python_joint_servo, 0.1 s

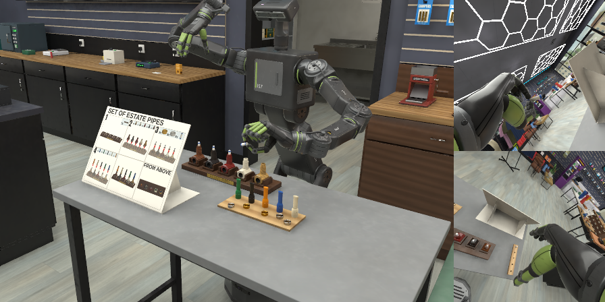R joints 114 35 -60 110 -93 114 -109, 404 -121 450, 0 0 -100, 100 0 0, 96, tips 15 -12 123, 21 106 124, 4 106 125, -13 107 122, -28 104 102. L joints 50 59 -46 60 -4 46 64, 643 395 246, 78 -45 -44, -25 42 -87, 0, tips 17 -36 106, 19 -55 108, 7 -44 67, -10 -42 60, -22 -41 55. Torso joints 472. Base. Camera 1479 1214 642, -64 -69 -34, -73 68 1
right.servo_j([1.986, 0.611, -1.050, 1.921, -1.629, 1.994, -1.896])
right.gripper.move(0.096)
right.move_thumb(0.015, -0.012, 0.123)
right.move_index(0.021, 0.106, 0.124)
right.move_middle(0.004, 0.106, 0.125)
right.move_ring(-0.013, 0.107, 0.122)
right.move_little(-0.028, 0.104, 0.102)
left.servo_j([0.866, 1.036, -0.795, 1.053, -0.069, 0.808, 1.114])
left.gripper.move(0.000)
left.move_thumb(0.017, -0.036, 0.106)
left.move_index(0.019, -0.055, 0.108)
left.move_middle(0.007, -0.044, 0.067)
left.move_ring(-0.010, -0.042, 0.060)
left.move_little(-0.022, -0.041, 0.055)
torso.move(0.472)
base.move(0.000, 0.000, 0.000)

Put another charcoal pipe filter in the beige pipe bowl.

right.servo_j([1.973, 0.614, -1.059, 1.903, -1.646, 1.981, -1.919])
left.servo_j([0.887, 1.010, -0.809, 1.018, -0.084, 0.815, 1.120])
left.move_thumb(0.018, -0.038, 0.106)
left.move_index(0.019, -0.053, 0.107)
left.move_middle(0.007, -0.044, 0.068)
left.move_ring(-0.010, -0.041, 0.060)
base.move(-0.047, -0.010, 0.097)
